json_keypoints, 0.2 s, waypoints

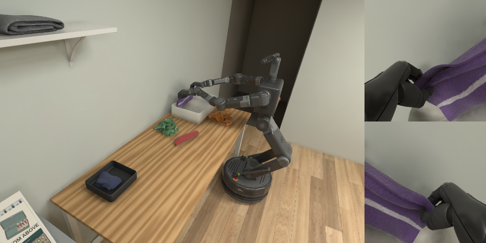R 787 -97 173, 49 0 -87, 87 -1 49, 3, tips 19 46 121, 15 66 126, 3 62 125, -12 56 122, -27 58 109. L 787 151 173, 49 0 -87, -87 0 -49, 2, tips 24 -46 121, 21 -64 127, 4 -60 126, -13 -56 122, -28 -56 109. Base. Camera -147 1905 1052, 40 -77 -50, -87 -48 5
{"right": {"points": [728.7, -97.5, 278.0, 777.4, -97.1, 167.8, 797.4, -97.3, 179.0], "thumb": [18.6, 45.9, 120.9], "index": [15.2, 65.5, 126.0], "middle": [3.2, 62.1, 125.5], "ring": [-12.3, 56.4, 122.1], "little": [-27.3, 58.1, 109.4]}, "left": {"points": [728.5, 150.7, 277.4, 777.9, 151.0, 167.5, 797.0, 151.0, 178.2], "thumb": [23.9, -45.5, 121.1], "index": [21.3, -64.4, 126.6], "middle": [3.9, -60.4, 125.6], "ring": [-12.6, -55.9, 122.4], "little": [-27.7, -55.8, 109.3]}, "base": [0.0, 0.0, 0.000]}

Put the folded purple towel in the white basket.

{"right": {"points": [721.3, -98.3, 260.7, 769.1, -98.0, 150.1, 786.7, -98.1, 159.6], "thumb": [20.7, 76.8, 101.8], "index": [20.1, 37.1, 114.9], "middle": [4.2, 49.1, 119.5], "ring": [-12.2, 56.3, 121.7], "little": [-27.2, 58.0, 109.4]}, "left": {"points": [721.5, 151.2, 260.0, 769.5, 151.5, 149.5, 787.1, 151.4, 159.0], "thumb": [21.7, -77.7, 100.8], "index": [19.5, -35.3, 113.9], "middle": [4.4, -48.8, 119.5], "ring": [-12.9, -54.5, 122.0], "little": [-27.6, -55.7, 109.3]}, "base": [0.1, -0.1, 0.000]}
